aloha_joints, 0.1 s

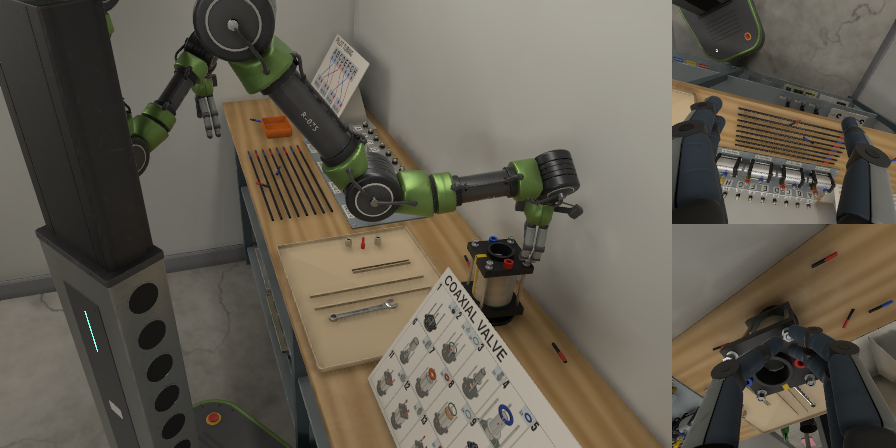R joints 47 30 69 38 -88 106, 522 -601 1054, -1 -1 -100, -88 -48 2, 4, tips 0 -9 145, 12 13 148, -12 11 148. L joints 7 -6 131 -34 -99 -135, 413 319 1136, 0 0 -100, 42 91 0, 126, tips 0 75 145, 12 -74 147, -12 -74 147. Torso joints 830. Base. Camera -518 -900 1780, 65 52 -55, 63 -78 1
[0.118, -0.098, 2.279, -0.586, -1.731, -2.355, 1.00, 0.000, 0.075, 0.145, 0.012, -0.074, 0.147, -0.012, -0.074, 0.147, 0.823, 0.515, 1.212, 0.658, -1.540, 1.857, 0.03, 0.000, -0.009, 0.145, 0.012, 0.013, 0.148, -0.012, 0.011, 0.148, 0.830, 0.000, 0.000, 0.000]

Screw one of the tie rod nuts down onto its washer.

[0.119, -0.098, 2.279, -0.585, -1.730, -2.355, 1.00, 0.000, 0.075, 0.145, 0.012, -0.074, 0.147, -0.012, -0.074, 0.147, 0.836, 0.525, 1.166, 0.693, -1.567, 1.760, 0.01, 0.000, -0.009, 0.145, 0.012, 0.009, 0.146, -0.012, 0.009, 0.147, 0.830, 0.000, 0.000, 0.000]
